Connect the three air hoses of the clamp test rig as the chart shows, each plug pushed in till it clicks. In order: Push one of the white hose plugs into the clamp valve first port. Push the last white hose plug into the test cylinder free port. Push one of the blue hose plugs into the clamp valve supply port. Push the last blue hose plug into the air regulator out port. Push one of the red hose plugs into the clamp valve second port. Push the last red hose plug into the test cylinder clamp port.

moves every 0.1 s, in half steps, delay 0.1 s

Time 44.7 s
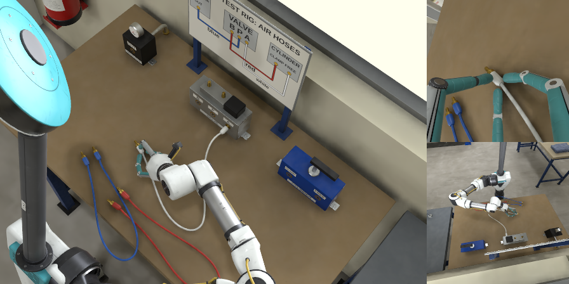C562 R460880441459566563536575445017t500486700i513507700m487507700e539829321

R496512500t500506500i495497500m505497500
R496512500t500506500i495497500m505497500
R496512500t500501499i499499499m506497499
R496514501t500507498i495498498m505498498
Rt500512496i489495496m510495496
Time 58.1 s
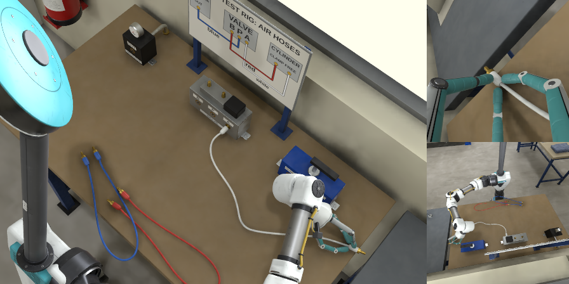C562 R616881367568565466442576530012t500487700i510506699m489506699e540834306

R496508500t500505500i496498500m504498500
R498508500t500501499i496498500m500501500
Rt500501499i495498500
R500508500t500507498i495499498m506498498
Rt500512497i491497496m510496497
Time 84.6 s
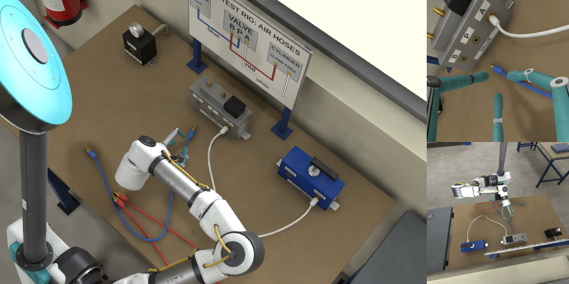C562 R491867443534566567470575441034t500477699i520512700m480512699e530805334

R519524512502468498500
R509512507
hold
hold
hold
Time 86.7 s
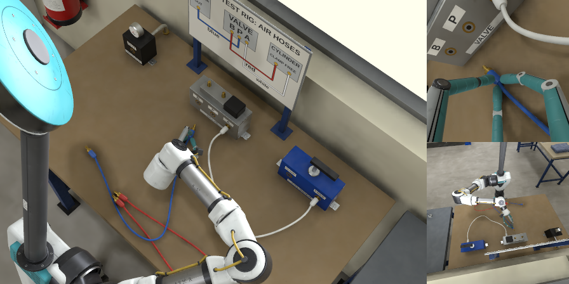C562 R496882455524566571479575438010t500488700i510505700m491505700e534815336

R498512500m506498499
Rt500501500m506498500
Rt500503499i498501500m503500499
Rt500508497i493499498m508498496
Rt500510497i491498498m510497496
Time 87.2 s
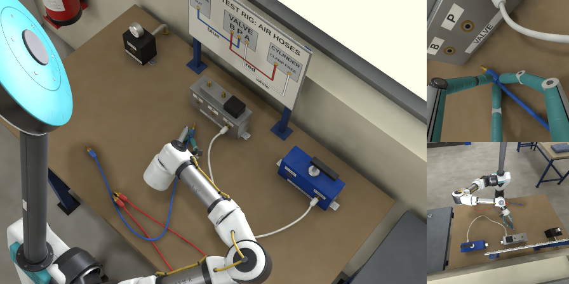C562 R496883455524565572479576438009t500485700i510503698m493502699e534816336

hold
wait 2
R498504500
R498498500
R498484500
R496468500498502500500
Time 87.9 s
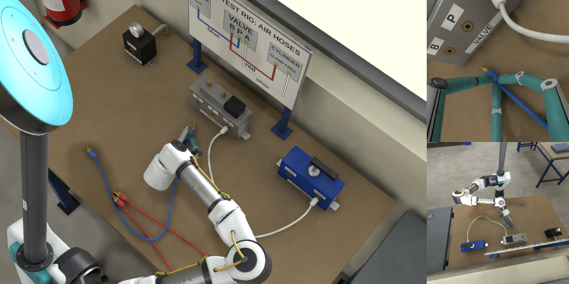C562 R496882455524566572479575438007t500486699i509503699m493502700e534816336

R493444493500504498500
R486424486504510497500m508497497e489460491
R473408471511520495500m509497497e478444497
R463406459515530492500e466432516
R459424457520540488500m509496496e454428543
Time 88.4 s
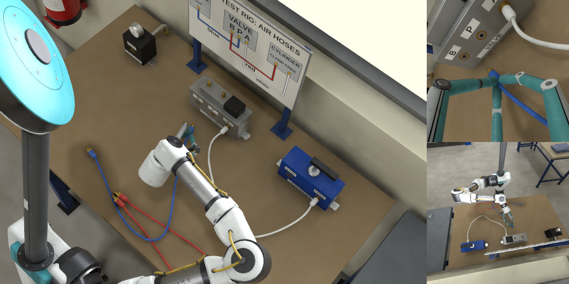C562 R494870452530563571475578442003t500493698i509503699m494502700e530807336

R464452463522548487500t500503499i491497497m510496496
R482490482522550485500
R498518500522546485500
R512538518516534486500
R525544529511524489500e477524572
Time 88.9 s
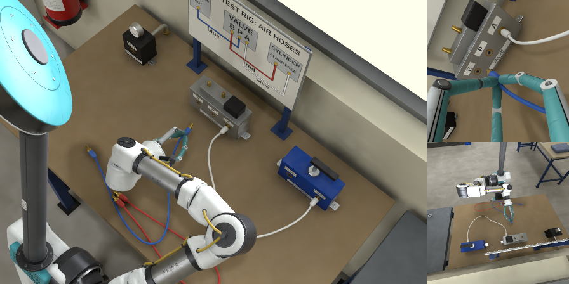C562 R492864447557549566468587463002t500493698i508503699m494502700e519799355

R530542534t500501500i495499498m507498497e493526541
R530538534t500500501i495499499e503526523
R524528531
R517518522
Rt500501499
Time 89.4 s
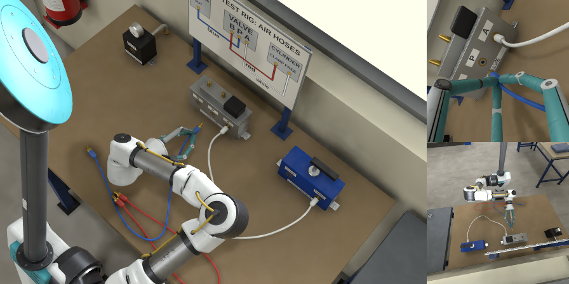C562 R498871453564544563469590469003t500493699i509503699m493502700e518803360

R503504506
R500500502
Rt500501500
hold
hold
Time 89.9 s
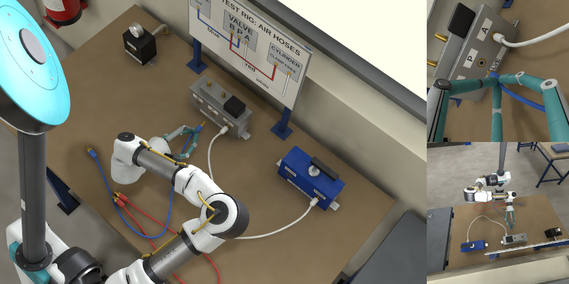C562 R500872454564544563469590469003t500493698i509503699m493502700e519804361

hold
hold
hold
hold
R498496504502504498500
R501496510505510495500
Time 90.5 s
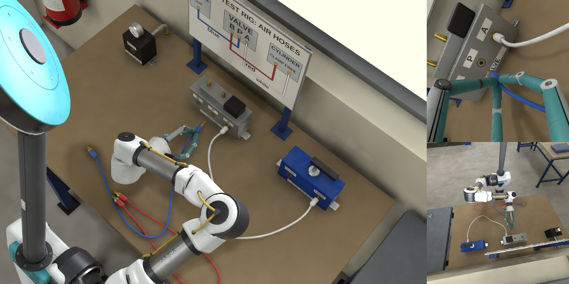C562 R500872454564544563469590469003t500493698i509503699m493502700e519804361

R502496518509516491500
R505496523509518489500
R509496523509514491500
R513496522
R514498520
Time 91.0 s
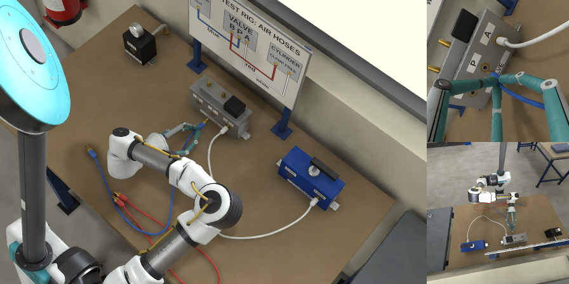C562 R502872458572538558471593476003t500493698i509503699m493502700e514805369

R514498518
R510498515
R509498511
hold
hold
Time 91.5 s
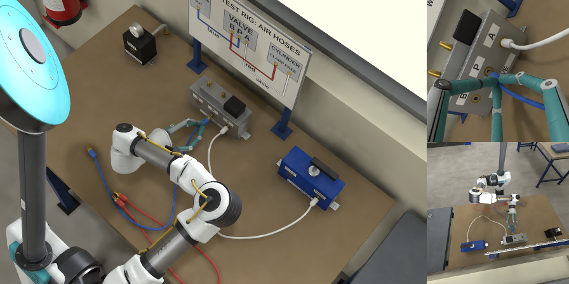C562 R504872461573537558471593477003t500493698i509503699m493502700e515806369

hold
hold
R500498504t500504499i490496497m511495496
R503498506502500496500
R505500509507500491500i491497497e493502511
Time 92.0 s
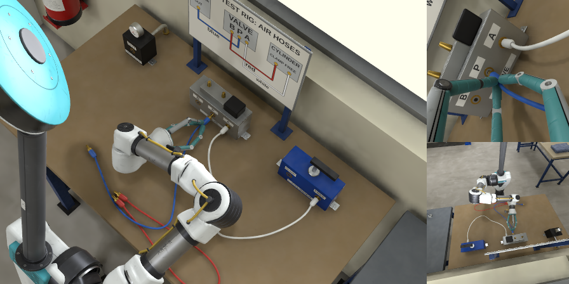C562 R505872462573537558471593477002t500493698i508503699m494502700e515806369

R505502509510498487500
R507504511512498483500m511495496
R511504511514496484500
R512502514512498487500
R513500512507498493500
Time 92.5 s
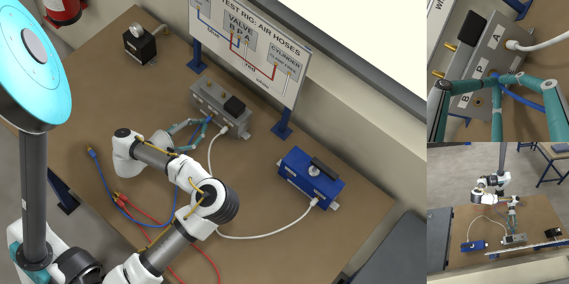C562 R507872463575526561480597484002t500494698i509503699m494502700e513807371

R516498516
R520498519
R521496523
R525496525
hold
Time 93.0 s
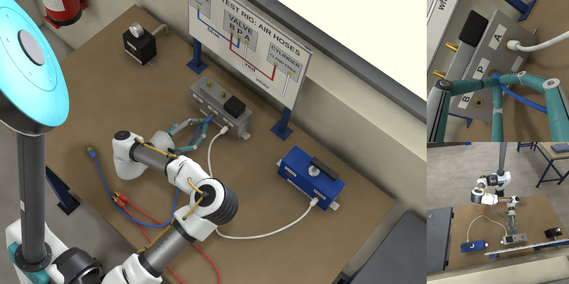C562 R507872464575524562482597485002t500495698i510504697m494503699e513808372

hold
hold
R518498514
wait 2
R516498514t500501499i492497499m509496496
R515498512t500494501i499501501m500501499
R509498507t500486502i508506503m490507500
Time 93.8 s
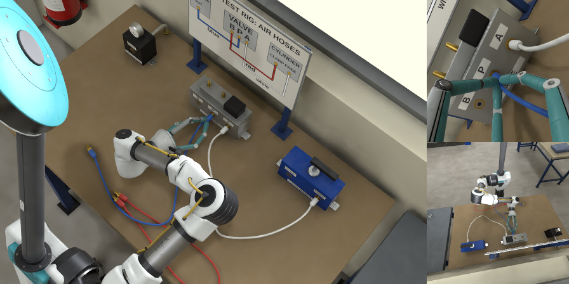C562 R508872465575524562482597485003t500494698i509504697m494503699e514808372

R503498504t500484502i511507503m487509501
R496496500i513508505m487508501
R485490488498498502500i506504501m494503500
R478472479493494505500i501501500m499501500e507474473
R479456477486490512500e519462448
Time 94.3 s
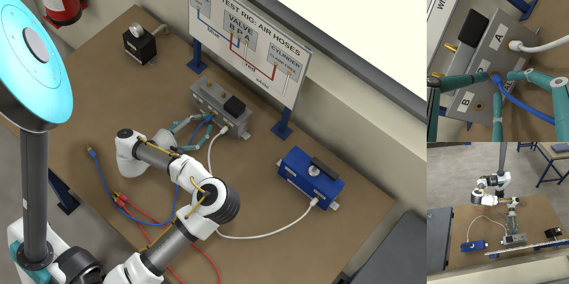C562 R508872465575523562482597485035t500477700i521512700m479512700e514808372

R479436473481484520500e528452419
R474420469477480523500
R461418455479482524500
R447422441481484520500
R429434425e503458440
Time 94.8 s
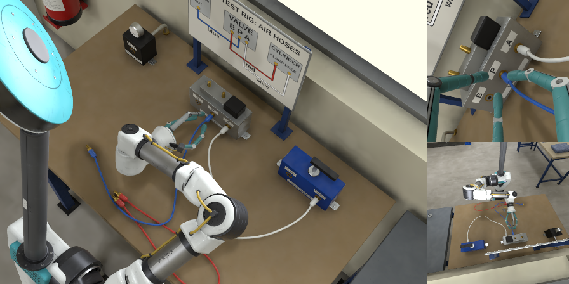C562 R502860458563542566471591470034t500477700i521512700m480512700e519797354

R422448416493494507500e489456458
R431462425
R447474443
R468486466
hold
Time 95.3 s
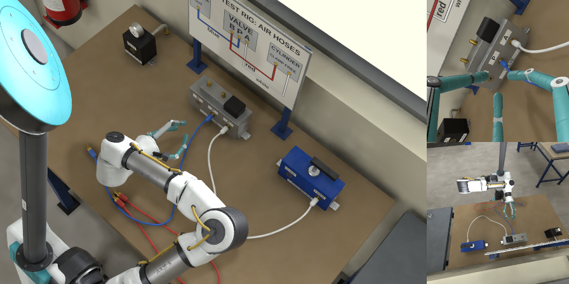C562 R489851444558547566468588465034t500477700i521512700m480512700e516790348

hold
hold
hold
hold
B496507506
B489518517
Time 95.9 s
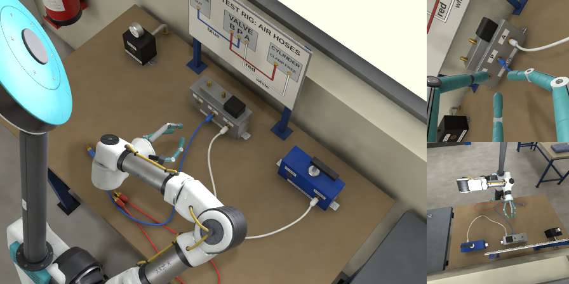C562 R488851443558547566468588465034t500477700i521512700m480512700e514789349

B481531528
B474541537
B470547543
B468548546
B468546545
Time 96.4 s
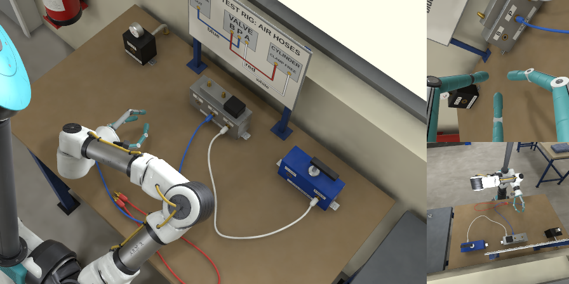C562 R448851458550547573473588461034t500477700i521512700m480512700e483789371

B472541541
B478533533
B485522523
R509498495 B492510511
hold
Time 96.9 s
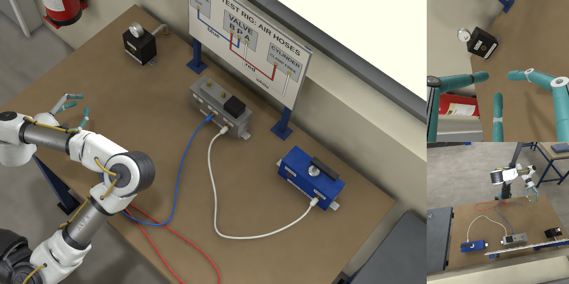C562 R411851467541547578478588458034t500477700i521512700m480512700e463789381

hold
hold
hold
hold
R494498501500500498500
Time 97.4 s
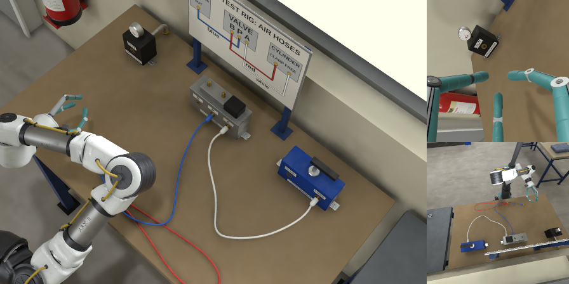C562 R412851466540547578478588458034t500477700i521512700m480512700e462789381

hold
R496498500
hold
hold
R503500490498494500500
R508502481498484502500
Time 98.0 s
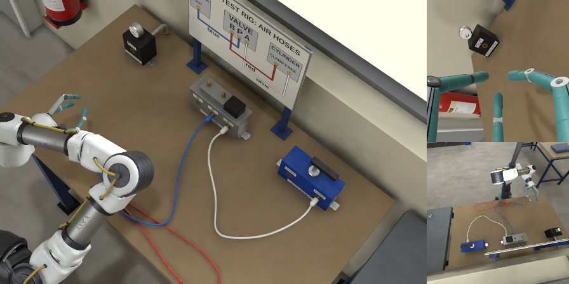C562 R411851466540547578478588458034t500477700i521512700m480512700e461789382

R521506462494470501500
R529510447492456503500
R538514434490446503500
R541516426488440503500e629612302
R542516425488438503500e608628290
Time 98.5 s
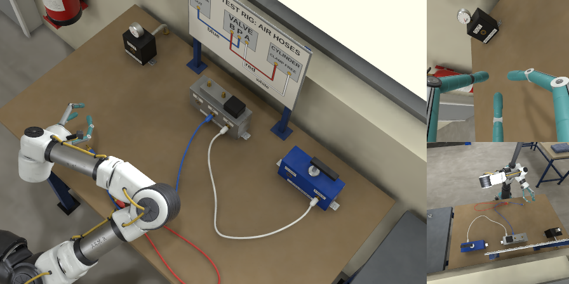C562 R416854456515553584491585448034t500477700i521512700m480512700e483802356

R540514424486436500500e580636292
R537514426488434501500e552642305
R539512430488434499500
R541512432488434499500
R540512434490436497500
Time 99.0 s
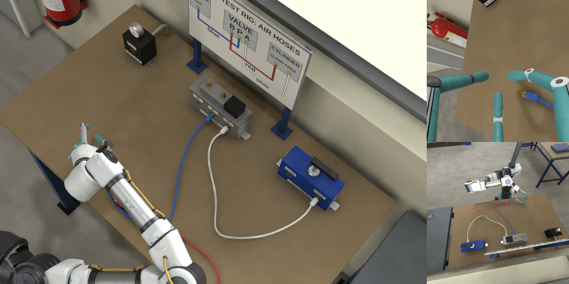C562 R422858442482560578514580441034t500477700i521512700m480512700e494823324

R536520440490440497500
R531528447492446497500
R519540460494460497500
R511550475498474498500
R504548486
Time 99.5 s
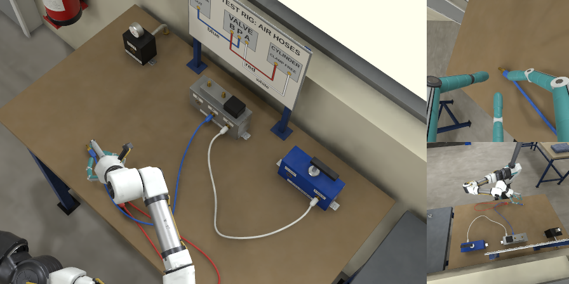C562 R427865429456565562538576447034t500477700i521512700m480512700e493839306

R499540494
R498524498
hold
hold
hold
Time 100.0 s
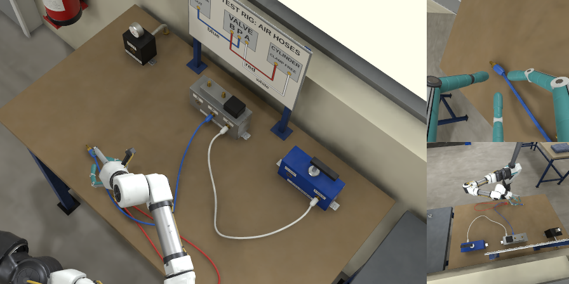C562 R428871429455565561539576448034t500477700i521512700m480512700e493841304

hold
R493502505498498500500t500501500i499499500m501499500
R488508513t500505498i494496498m506496498
R481518524t500503500i498499500m502498500
R476526531t500501500i498499500m502499500
R474530533t500505499i494497498m506497498
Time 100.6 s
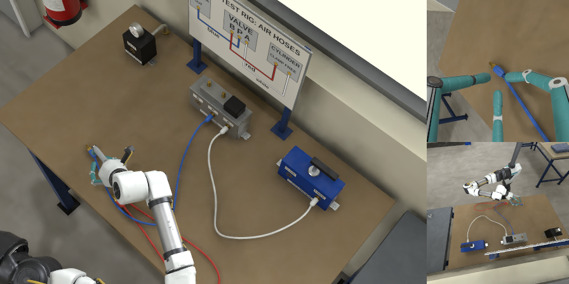C562 R426873432455566560539575447027t500480699i518510699m483510699e494840308

R476534529500498500500t500501500i498499500m502499500
R481532520t500504499i495497499m505497499
R489530511t500500501i501500501m499500501
R491522505t500503501i498499501m502499501
R494516503t500502501i498499501m502499501
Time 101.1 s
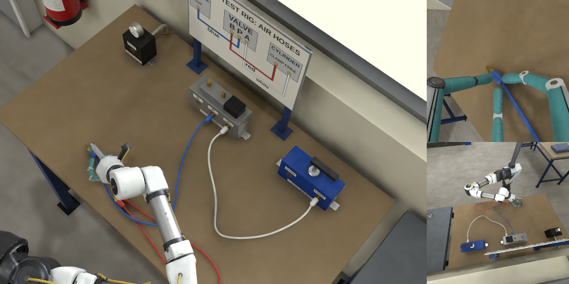C562 R423880436454566559540575447018t500484699i513508699m487507699e495840314

R496512501t500504500
R496512501t500505500i496498500m504498500
R496512500t500505500i496498500m504498500
R496512498t500499500i500501500m504498500
R496512500t500500499i501501500m505498500
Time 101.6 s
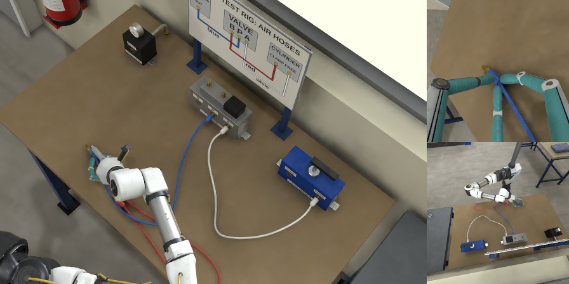C562 R422882436454566560540576448010t500487700i510504699m491504700e495841314

R498512500m505498500
Rt500502499m505499500
Rt500502499m502502500
Rt500506498i495501499m506500498
Rt500510497i491499498m510498496
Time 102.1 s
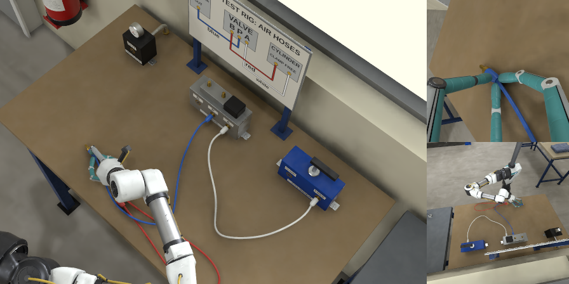C562 R422883436454565560540576448010t500483700i510501698m493500699e495841313

R496506501
Ri492500498
hold
hold
R496502500
R496496500e500492496
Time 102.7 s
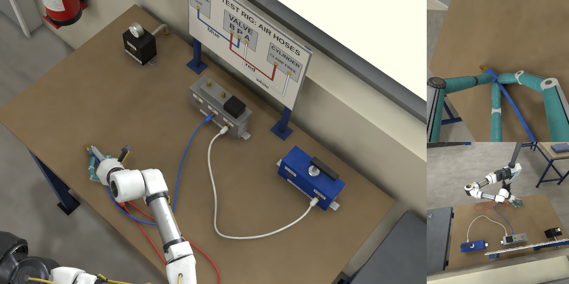C562 R422883436454565560540576448008t500484699i509501698m494500699e495841314

R498480500
R498462502498502500500
R497442510500508500500
R493432521502516500500i492498498
R493434543504530500500
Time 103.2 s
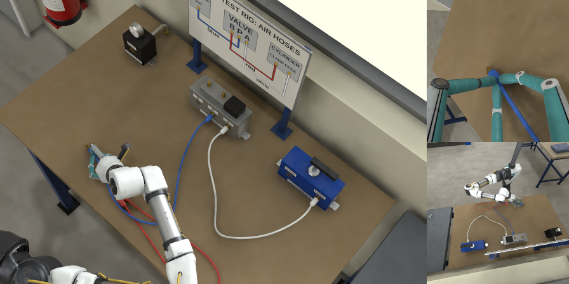C562 R422877437455566561538575447003t500491697i509503698m494502699e495837315

R490440563506544503500
R486448581508556503500m510496497
R485452591510564503500m509496497
R484454597512568501500t500501500i493499498m508497497
R486454601514570502500t500502500i491498497m509496496
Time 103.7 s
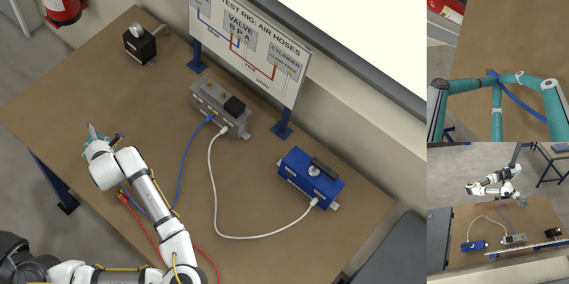C562 R422866452477563575518578440003t500491697i509502699m495501700e494823333

R485456603514570500500m510496496e444390656
R485462605514572500500e427398670
R483476605514572498500t500503499e410410678
R483492605512572497500e395436685
R483508605513570496500e379452681
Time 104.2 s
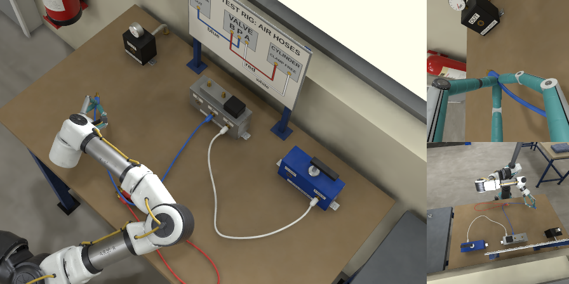C562 R423859474516556581490583445003t500492698i509502699m495501700e479803368

R485516605513570496500
R485522605511570493500
R485524607511570491500
R487526605509568491500
R492526600509562491500
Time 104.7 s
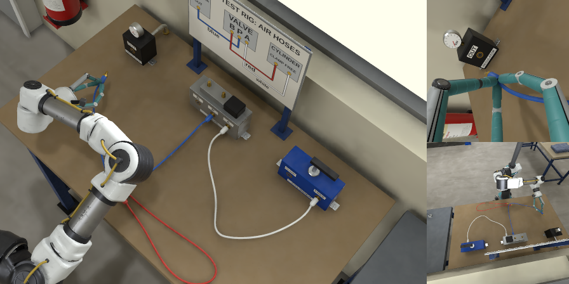C562 R423862494552550570471587460003t500492698i510502699m495501700e456800396

R501530587507548493500
R513534574505532495500
R525536559502518496500
R532534548t500501500i492499498m509496497
R530528536t500499501i494500499m507498498
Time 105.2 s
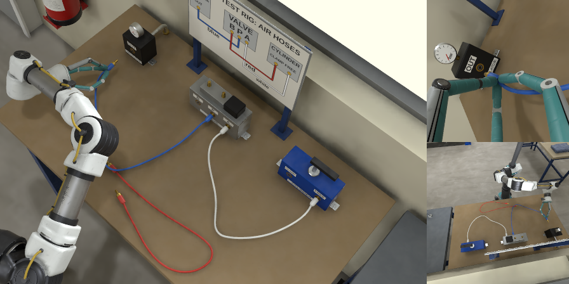C562 R426869512574545550464590474003t500492698i510502699m495501700e434811416

R521520525
R510510513
Rt500501500i493499498m508497497
hold
hold
